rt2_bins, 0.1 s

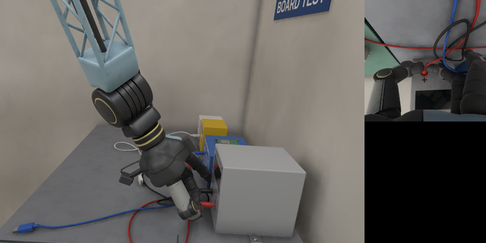R 745 -351 38, 51 -27 -82, 55 83 7, 0, tips 0 -14 157, 30 97 175, 0 10 159, -30 98 175. Camera 413 -744 378, 55 79 -29, 83 -55 7

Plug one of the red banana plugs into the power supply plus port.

0 129 128 128 128 128 128 255 128 128 128 128 128 128 128 128 128 128 128 128
